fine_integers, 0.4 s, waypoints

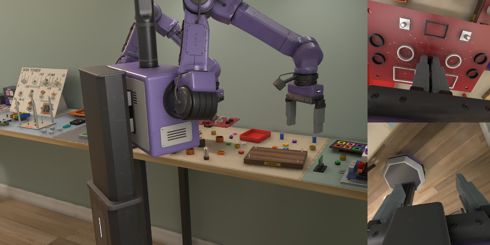R 363 -370 244, 0 0 -100, 0 -100 0, 94. L 439 225 130, 0 1 -100, -49 87 1, 8. Base. Camera -508 -1185 600, 48 83 -28, 86 -51 -5
36274,-36986,24417,31398,6,9,9400,43884,22478,13030,-7868,30351,152,766,0,0,0

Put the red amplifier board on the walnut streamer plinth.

36255,-36997,24420,31414,6,13,9400,44193,5181,13959,-9073,30044,37,27,11,0,2
